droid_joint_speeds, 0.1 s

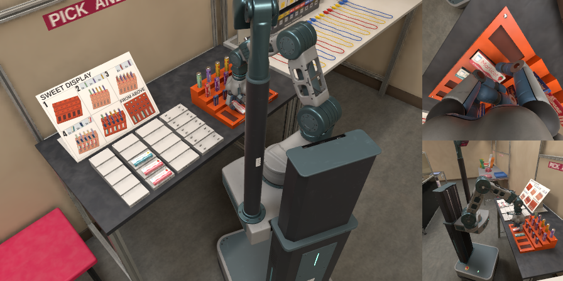R joints 69 -94 22 109 2 43 -3, 491 1 900, 13 3 -99, 89 44 13, 0, tips 0 23 127, 22 0 160, 0 -18 94, -22 0 160. Torso joints 575. Base. Camera -615 425 1875, 68 -18 -71, -31 -95 -6

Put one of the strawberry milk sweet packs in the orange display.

[0.06, 0.15, 0.04, -0.04, -0.31, 0.02, -0.02, 1.00, 0.000, 0.000, 0.000, 0.000, 0.000, 0.000, 0.000, 0.000, 0.000, 0.000, 0.000, 0.000, 0.000, 0.000, 0.000, 0.00]
